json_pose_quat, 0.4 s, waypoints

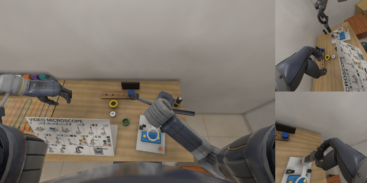R 335 -104 298, 2 0 -100, 88 -48 1, 36, tips 15 21 124, 24 72 125, 7 71 126, -10 43 56, -22 42 51. L 323 331 371, 0 0 -100, -36 93 0, 34, tips 15 -22 124, 24 -71 126, 6 -71 125, -10 -40 66, -21 -39 60. Base. Head 0 60. Camera 98 1 855, 49 0 -87, 0 -100 0
{"right": {"position": [0.335, -0.104, 0.298], "rotation": [0.003, 0.861, 0.509, 0.009], "gripper": 0.036, "thumb": [0.015, 0.021, 0.124], "index": [0.024, 0.072, 0.125], "middle": [0.007, 0.071, 0.126], "ring": [-0.010, 0.043, 0.056], "little": [-0.022, 0.042, 0.051]}, "left": {"position": [0.323, 0.331, 0.371], "rotation": [0.000, -0.184, 0.983, -0.002], "gripper": 0.034, "thumb": [0.015, -0.022, 0.124], "index": [0.024, -0.071, 0.126], "middle": [0.006, -0.071, 0.125], "ring": [-0.010, -0.040, 0.066], "little": [-0.021, -0.039, 0.060]}, "base": [0.000, 0.000, 0.000], "head": [0.000, 1.052]}

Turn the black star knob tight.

{"right": {"position": [0.334, -0.103, 0.298], "rotation": [0.004, 0.860, 0.510, 0.007], "gripper": 0.047, "thumb": [0.015, 0.015, 0.124], "index": [0.024, 0.078, 0.125], "middle": [0.007, 0.078, 0.126], "ring": [-0.010, 0.040, 0.062], "little": [-0.021, 0.039, 0.057]}, "left": {"position": [0.323, 0.332, 0.371], "thumb": [0.014, -0.022, 0.125], "middle": [0.006, -0.072, 0.125]}, "head": [0.002, 1.051]}
